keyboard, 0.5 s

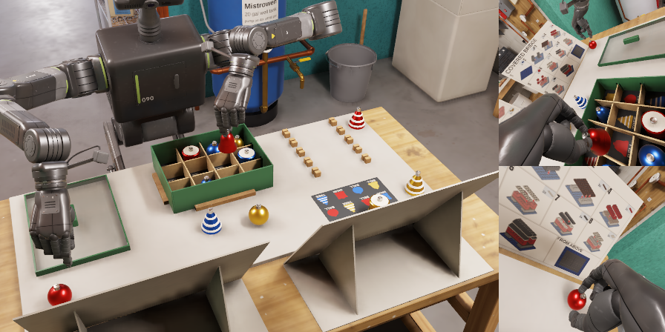R -374 867 797, 1 100 -3, 14 -4 -99, 18, tips 15 24 124, 15 70 126, 6 44 74, -10 40 66, -21 39 60. L -64 821 1157, -1 100 -4, 37 4 93, 1, tips 15 -35 124, 16 -57 126, 6 -45 63, -10 -42 56, -22 -42 51. Base. Camera 1852, -1 63 78, 100 1 0

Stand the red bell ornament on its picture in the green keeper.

R> a22 f22 s36 e4 x1 L> a11 f7 w5 e1 x1
